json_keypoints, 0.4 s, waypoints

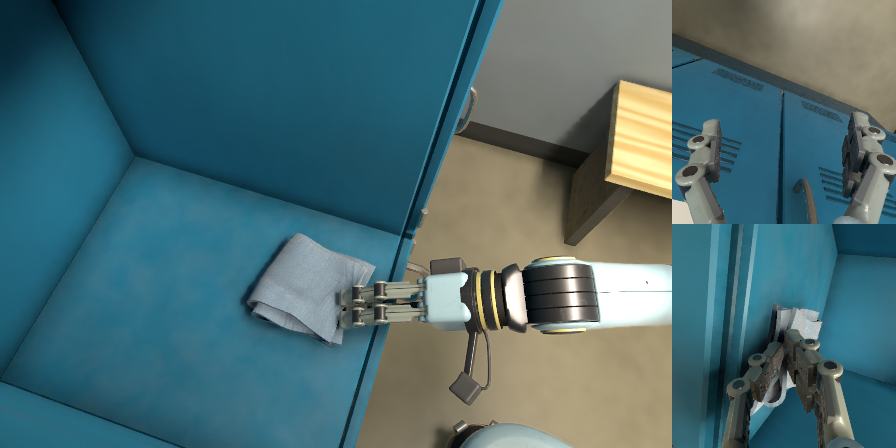R 497 -301 1036, 90 -9 -42, 43 8 90, 3. L 501 241 879, 0 0 -100, 0 100 0, 104. Camera 540 -108 1636, -5 -46 -89, -100 4 3
{"right": {"points": [388.9, -290.2, 1086.7, 492.1, -302.0, 1025.6, 502.1, -300.3, 1046.4]}, "left": {"points": [500.8, 241.2, 998.9, 500.8, 303.2, 878.9, 500.8, 179.2, 878.9]}}

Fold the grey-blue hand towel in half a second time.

{"right": {"points": [390.0, -289.5, 1089.6, 489.5, -302.1, 1020.5, 507.1, -298.9, 1057.5]}}
